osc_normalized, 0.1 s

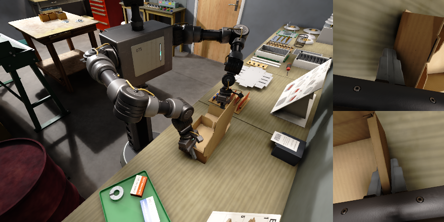R 576 -99 24, 42 7 -90, 17 -99 0, 9. L 508 214 54, 21 -37 -91, 16 -90 40, 0. Base. Camera 862 -543 776, -55 50 -66, 68 73 -1

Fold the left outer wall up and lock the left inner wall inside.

[0.000, 0.000, 0.000, 0.000, 0.000, 0.000, 0.85, 0.019, -0.056, 0.058, 0.049, -0.068, 0.032, 0.27, 0.000, 0.000, 0.000]
